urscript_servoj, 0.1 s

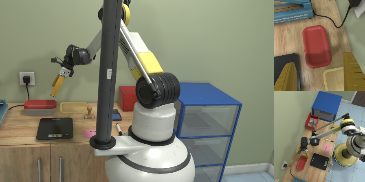R joints -24 54 132 23 77 111, 643 382 857, 5 44 -90, 100 -1 5, 111. Torso joints 101. Camera -731 310 1378, 90 -28 -34, -25 -96 11
servoj([-0.4215, 0.9340, 2.3021, 0.3981, 1.3486, 1.9449])
rq_move(0)
set_torso([0.101])

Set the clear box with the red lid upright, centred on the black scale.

servoj([-0.4666, 1.0304, 2.3017, 0.4174, 1.3599, 2.0002])
